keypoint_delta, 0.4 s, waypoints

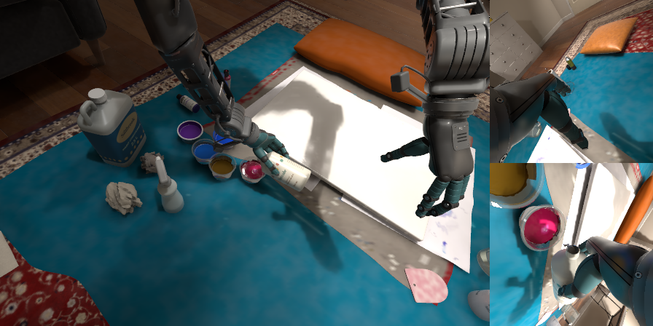R 169 589 380, 68 45 -58, 36 49 79, 61, tips 18 10 125, 22 86 126, 4 86 126, -12 76 121. L 342 354 207, 0 100 0, -28 0 96, 96, tips 15 12 123, 21 -106 124, 4 -106 125, -13 -107 122. Base. Camera 711, 9 83 54, 99 -11 0

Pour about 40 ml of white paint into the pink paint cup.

R499502501506502511497487487t502552482i499466493m500480496r500496500 L500500500 B500500500
